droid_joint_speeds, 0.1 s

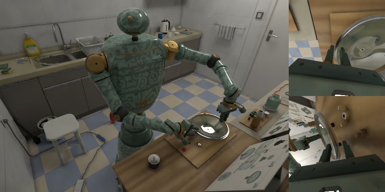R joints 30 -9 -41 71 -140 63 16, 433 199 49, 7 87 -49, -5 -48 -87, 36. L joints 62 65 -73 93 103 -94 50, 451 413 68, -1 2 -100, -10 -100 -2, 20. Torso joints 365. Base. Camera 916 -379 771, -74 37 -56, 46 89 -1

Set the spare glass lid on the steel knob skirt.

[-0.02, 0.01, -0.01, 0.05, -0.01, 0.01, 0.02, 1.00, 0.01, -0.01, -0.02, 0.04, -0.09, -0.02, 0.07, 1.00, 0.000, 0.000, 0.000, 0.00]
